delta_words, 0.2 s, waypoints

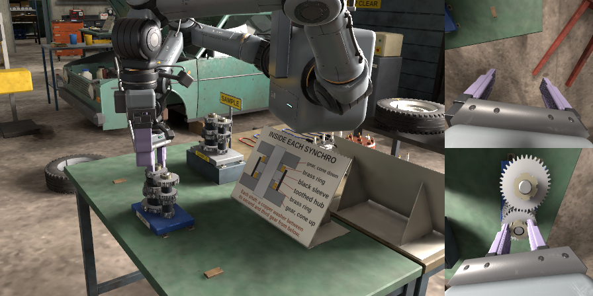R -215 551 1341, 0 100 0, -63 0 -78, 37. L -149 286 775, 0 100 0, 22 0 -97, 94. Base. Camera 732, 0 34 94, 100 -1 0

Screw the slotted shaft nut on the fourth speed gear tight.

R cw 27 close 10 L right 0 B500500500
